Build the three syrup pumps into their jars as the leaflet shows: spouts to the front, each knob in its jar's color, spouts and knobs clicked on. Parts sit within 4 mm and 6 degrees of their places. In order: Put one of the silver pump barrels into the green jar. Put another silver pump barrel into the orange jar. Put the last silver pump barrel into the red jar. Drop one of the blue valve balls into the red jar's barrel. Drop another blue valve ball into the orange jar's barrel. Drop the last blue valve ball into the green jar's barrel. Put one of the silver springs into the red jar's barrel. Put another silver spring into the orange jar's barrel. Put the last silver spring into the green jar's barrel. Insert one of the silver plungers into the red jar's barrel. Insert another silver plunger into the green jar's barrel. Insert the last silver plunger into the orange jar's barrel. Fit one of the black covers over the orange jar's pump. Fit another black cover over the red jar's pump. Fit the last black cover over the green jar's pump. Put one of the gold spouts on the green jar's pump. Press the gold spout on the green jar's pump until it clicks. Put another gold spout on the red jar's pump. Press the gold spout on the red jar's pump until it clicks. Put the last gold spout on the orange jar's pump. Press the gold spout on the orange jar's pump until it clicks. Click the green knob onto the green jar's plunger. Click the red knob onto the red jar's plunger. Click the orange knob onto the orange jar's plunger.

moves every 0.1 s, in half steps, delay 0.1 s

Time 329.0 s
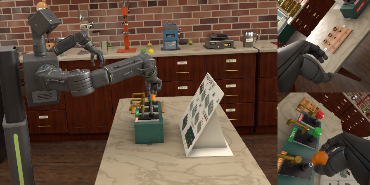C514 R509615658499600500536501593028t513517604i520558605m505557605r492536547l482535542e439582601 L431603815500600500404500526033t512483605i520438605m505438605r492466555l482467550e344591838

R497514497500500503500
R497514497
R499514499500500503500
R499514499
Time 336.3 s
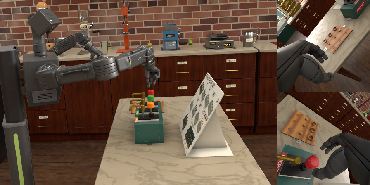C514 R510613714500600500537500593048t512509604i520569605m505569605r492534555l482533550e461575630 L431603815500600500404500526033t512483605i520438605m505438605r492466555l482467550e344591838

hold
hold
R499512499
R499526499
R500538497500498500500
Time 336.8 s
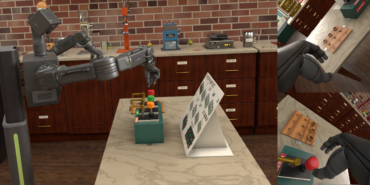C514 R510614715500600500537500593048t512509604i520569605m505569605r492534555l482533550e461575631 L431603815501600500404500526033t512483605i520438605m505438605r492466555l482467550e343591838

R500542497
R500542497
R499538499
R499526499
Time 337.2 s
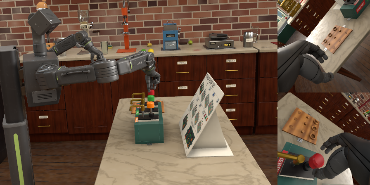C514 R510621715500600500536500593048t512509604i520569605m505569605r492534555l482533550e462578631 L431603815500600500404500526033t512483605i520438605m505438605r492466555l482467550e343591838

hold
hold
hold
hold
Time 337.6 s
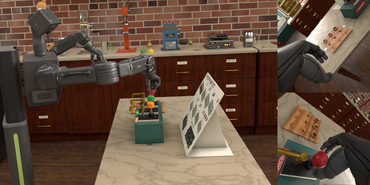C514 R510624715500600500536500593048t512509604i520569605m505569605r492534555l482533550e462579630 L431603815501600500404500526033t512483605i520438605m505438605r492466555l482467550e343591838

R497496497t500506501i500495500m500496501
R496494499
Rt500505500i500495500m500495500
Rt500504500i500495500m500495500
Rt500504500i500495500m500495500
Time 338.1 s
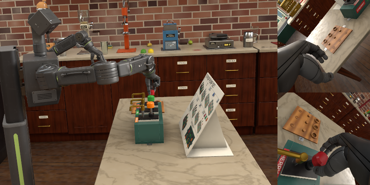C514 R510623715500600500536500593037t512515605i520564605m505564605r492534555l482533550e462579630 L431603815501600500404500526033t512483605i520438605m505438605r492466555l482467550e343591838

Rt500504500i500495500m500495500
Rt500505500i500495500m500495500
Rt500500499i500499500m500495500
Rt501506499i499498499m500498499
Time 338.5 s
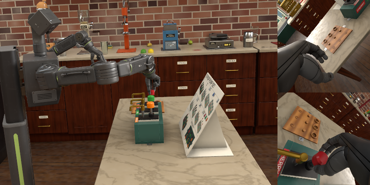C514 R510623715500600500536500593030t512517605i520559606m505559606r492534555l482533550e462579630 L431603815500600500404500526033t512483605i520438605m505438605r492466555l482467550e343591838

Rt501512498i499496499m500497498r500500498l500500498
Rt501517497i499494499m500495498
Rt501515497m500494498r500500497l501500498
Ri499492498m500493498l501500498
Ri499491498r500500498
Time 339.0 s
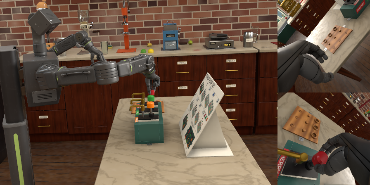C514 R510623715500600500536500593028t513519605i520560606m505560605r492534553l483533548e462579630 L431603815501600500404500526033t512483605i520438605m505438605r492466555l482467550e343591838

Rr500500498l500500498
hold
Rr500500498l500500498
R497498494
R497498491r500500498l500501498
R497498489
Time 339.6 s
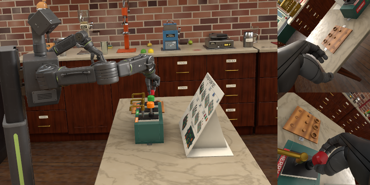C514 R510623714500600500536500593028t513519605i520559605m505559605r492533550l482533545e462579630 L431603815500600500404500526033t512483605i520438605m505438605r492466555l482467550e343591838

R499498487
Rr499501499l500501499
hold
R497500497
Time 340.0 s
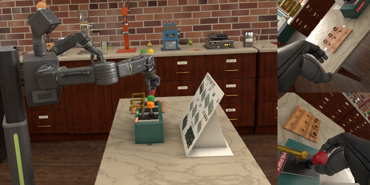C514 R510623713500600500536500593028t513519605i520559605m505559605r492534548l482534543e461579629 L431603815500600500404500526033t512483605i520438605m505438605r492466555l482467550e343591838

hold
Ri499492498r500501499
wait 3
R499500496
hold
hold
Rt500507498i500496499m500497499
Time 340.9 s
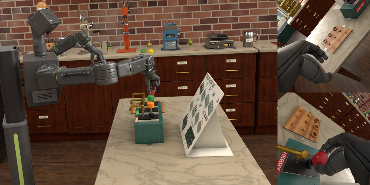C514 R510623713500600500536500593028t513519605i520559605m505559605r491535547l482535543e461580629 L431603815501600500404500526033t512483605i520438605m505438605r492466555l482467550e343591838

Rt500501500i500500501m500500501
Rt500499500i500501500m500501500
Rt500499500i500502500m500502500
Rt500498500i500502500m500502500
Rt500497500i500503500m500503500
